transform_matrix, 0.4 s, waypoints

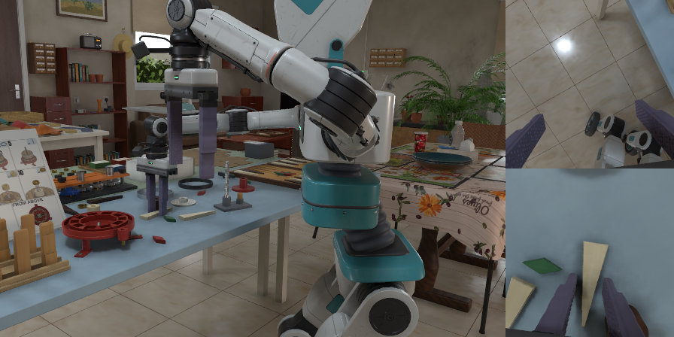R 571 -121 17, 0 0 -100, 86 -51 0, 36. L 360 420 271, 0 0 -100, 56 -83 0, 128. Base. Camera 201 1207 427, 6 -98 -20, -100 -6 3
right matrix: 0.508 0.861 0.002 0.571 0.861 -0.508 0.003 -0.121 0.003 0.001 -1.000 0.017; gripper: 0.036
left matrix: 0.825 0.564 -0.001 0.360 0.564 -0.825 -0.002 0.420 -0.002 0.001 -1.000 0.271; gripper: 0.128
base: 0.000 0.000 0.000

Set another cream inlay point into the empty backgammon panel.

right matrix: 0.515 0.857 0.002 0.571 0.857 -0.515 0.003 -0.121 0.003 0.000 -1.000 0.015; gripper: 0.012
left matrix: 0.826 0.564 -0.001 0.360 0.564 -0.826 -0.002 0.420 -0.002 0.001 -1.000 0.271
